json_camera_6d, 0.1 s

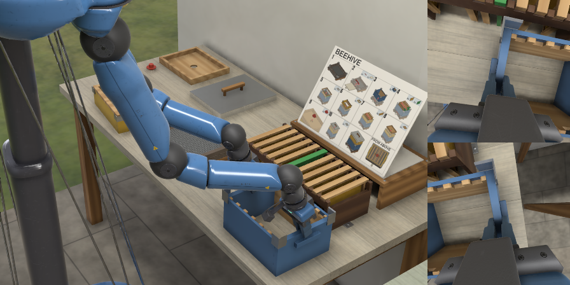R 256 248 1930, 27 69 67, 56 45 -69, 16. L 117 135 2102, 28 68 68, 56 46 -69, 16. Base. Camera 1381, 1 -84 -54
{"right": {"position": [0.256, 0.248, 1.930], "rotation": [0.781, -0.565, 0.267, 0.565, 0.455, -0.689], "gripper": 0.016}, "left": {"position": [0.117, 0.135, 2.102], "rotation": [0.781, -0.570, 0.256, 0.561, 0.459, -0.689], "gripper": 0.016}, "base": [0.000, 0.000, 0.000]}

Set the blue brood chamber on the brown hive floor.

{"right": {"position": [0.257, 0.239, 1.924], "rotation": [0.779, -0.567, 0.268, 0.567, 0.454, -0.687], "gripper": 0.000}, "left": {"position": [0.117, 0.126, 2.096], "rotation": [0.783, -0.568, 0.252, 0.557, 0.461, -0.691], "gripper": 0.000}, "base": [0.000, 0.000, 0.000]}
